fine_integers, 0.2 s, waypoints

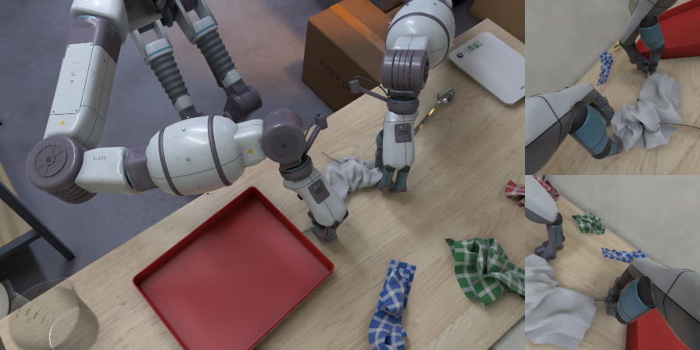R 809 -129 873, 0 0 -100, 100 3 0, 0, tips 21 48 153, 31 64 154, 6 66 154. L 796 72 871, 0 0 -100, -87 49 0, 37, tips 22 -27 154, 30 -85 155, 6 -84 154. Base. Camera 1069 -467 1790, -41 29 -87, 58 82 0
80888,-12850,87316,21835,22586,9,0,2136,4780,15262,3067,6429,15419,617,6551,15420,79573,7224,87054,-15836,27125,25,3708,2155,-2694,15351,3012,-8498,15465,603,-8386,15441,0,0,0

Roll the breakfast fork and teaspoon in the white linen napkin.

80920,-12849,87311,21844,22593,10,0,2532,6886,14458,2900,4931,14765,586,5851,15024,79643,7193,86753,-15824,27110,11,2721,2157,-3279,15353,3012,-8006,15466,603,-7887,15441,2,-3,2
